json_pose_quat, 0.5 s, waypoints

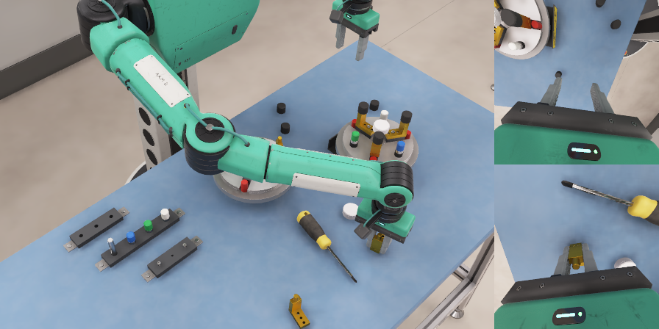R 763 -41 16, 0 0 -100, -96 -28 0, 22. L 394 239 198, 0 0 -100, -100 0 0, 56. Base. Camera 1135 -741 1116, -50 43 -75, 66 75 0
{"right": {"position": [0.763, -0.041, 0.016], "rotation": [0.000, 0.800, -0.600, 0.000], "gripper": 0.022}, "left": {"position": [0.394, 0.239, 0.198], "rotation": [0.001, -0.708, 0.706, -0.001], "gripper": 0.056}, "base": [0.000, 0.000, 0.000]}

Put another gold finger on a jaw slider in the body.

{"right": {"position": [0.756, -0.042, 0.036], "rotation": [-0.001, 0.800, -0.600, 0.000], "gripper": 0.000}, "left": {"position": [0.394, 0.238, 0.198], "rotation": [-0.002, -0.704, 0.710, -0.001]}}
